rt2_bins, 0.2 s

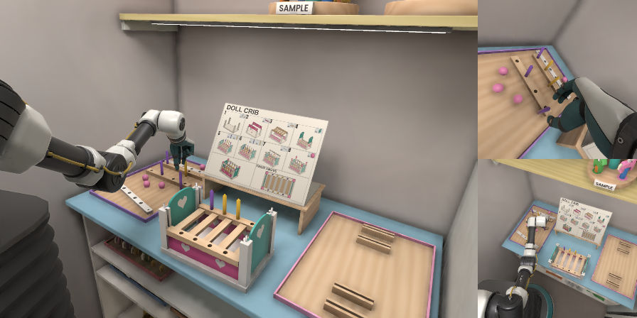R 685 -170 122, 0 1 -100, 99 14 0, 36, tips 15 21 125, 23 72 126, 6 72 125, -10 40 66, -21 39 60. Base. Camera -276 -618 601, 90 20 -40, 23 -97 3

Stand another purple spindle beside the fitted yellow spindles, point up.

0 130 129 115 128 128 128 191 128 134 128 128 123 128 128 124 128 128 128 128 128 128 128 128 128 128
